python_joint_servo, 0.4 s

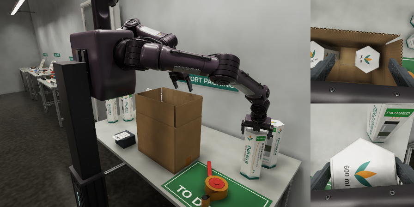R joints 75 54 -106 53 -36 15 -100, 633 -471 247, 42 14 -90, 31 -95 0, 110. L joints 116 -4 -108 94 -72 0 8, 485 -93 467, 42 0 -91, -1 -100 0, 101. Torso joints 946. Base. Camera -332 -780 725, 62 72 -32, 75 -66 -3
right.servo_j([1.317, 0.946, -1.851, 0.929, -0.631, 0.260, -1.751])
right.gripper.move(0.110)
left.servo_j([2.029, -0.075, -1.878, 1.646, -1.257, -0.008, 0.140])
left.gripper.move(0.101)
torso.move(0.946)
base.move(0.000, 0.000, 0.000)

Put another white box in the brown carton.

right.servo_j([1.307, 0.934, -1.851, 0.908, -0.625, 0.272, -1.751])
right.gripper.move(0.057)
left.servo_j([2.029, -0.074, -1.878, 1.645, -1.256, -0.008, 0.139])
